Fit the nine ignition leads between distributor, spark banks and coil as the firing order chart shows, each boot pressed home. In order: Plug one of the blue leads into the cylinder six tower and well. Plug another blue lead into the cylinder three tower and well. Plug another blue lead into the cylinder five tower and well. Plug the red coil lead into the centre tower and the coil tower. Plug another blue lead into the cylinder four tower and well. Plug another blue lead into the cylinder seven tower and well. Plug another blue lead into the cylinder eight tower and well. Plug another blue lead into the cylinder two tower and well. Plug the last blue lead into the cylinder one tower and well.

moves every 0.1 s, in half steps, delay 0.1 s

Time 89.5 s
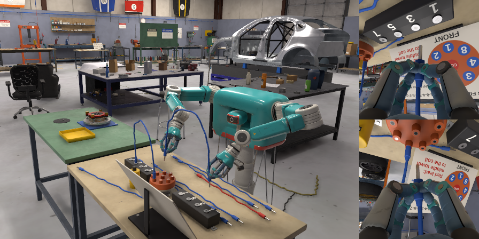C516 R486647610465576445537457417006t500495620i505500620m500515622r484500622e493592710 L536653559439576480570542442006t500504619i505500620m500485621r484500622e637585565

R487554468492524498500t500520483i470500472m499467473r535500473 L466552497504474508500t500481484i471500472m499533473r535500472
R485542482496518498500m499467473 L480540491502480504500t500483487i473500477m499530478r532500476
R490524492498510500500t500519485i472500475m499469476r533500476 L492524492t500487491i478500483m499525484r526501483
Rt500514490i478500483m499475483r526500483 L498506498500496502500t500488491i479500484m498524484r526501483
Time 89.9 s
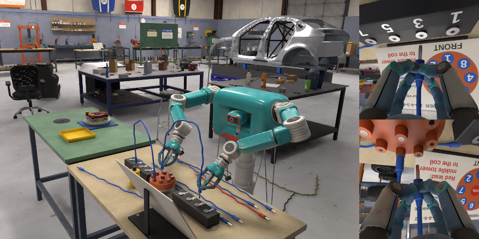C516 R483659602456573448520452415006t500496620i505500620m500515621r484500621e501603700 L528666559439573470577548458006t500504619i505500620m500485621r484500622e627597565

Ri479500484m499476484r525500484 Lm498524484r526501483
Rm499475484 Lm498524484r526501483
Rt500514490m499475483r526500483 Lm498524484r526501483
Rm499475483 Lm498524484r526501483
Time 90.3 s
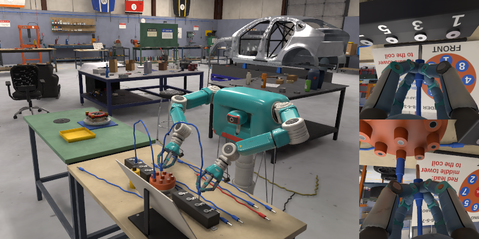C516 R483660602455573449519452415006t500495620i505500620m500515622r483500622e501604700 L527667558439573469578549460007t500505619i506500620m500485622r484500622e626598565

Rm499475483 Lm498524484r526501483
Rm499475483 Lm498524484r526501483
Rm499475483 Lm498524484r526501483
Rm499475483 Lm498524484r526501483
R500500498500500498500m499475483 L500502498502500500500m498524484r526501483
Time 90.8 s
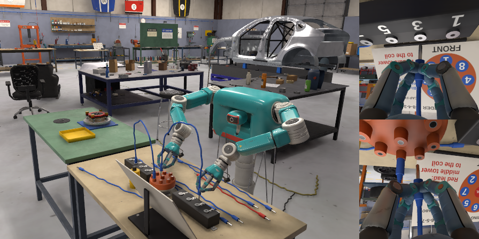C516 R483660602455573449519452415006t500495620i505500620m500515622r484500622e501604700 L527667558439573470578548460007t500505619i506500620m500485622r484500622e626598565

R498506494500500492500m499475483 L494510494506500498500m498524484r526501483
R498512494500500490500m499475483 L492516494508500498500m498524484r526501483
R498512496500500492500m499475483 L494512496506500500500m498524484r526501483
R500510498m499475483 L498510500m498524484r526501483
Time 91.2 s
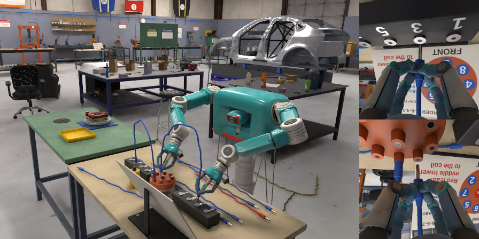C516 R482663601459575449517451415006t500495620i505500620m500515622r484500622e502606699 L526670557439575473578549462007t500505619i506500620m500485622r484500622e624599565

R502508500502500498500m499475483r526499483 L500508502m498524484r526501483
R500508500m499475483r526499483 L502508500m498524484r526501483
R500510500500500500500m498475483r526499483 L502508500m498524484r526501483
R500508502m498475483r526499483 L502506502m498524484r526501483
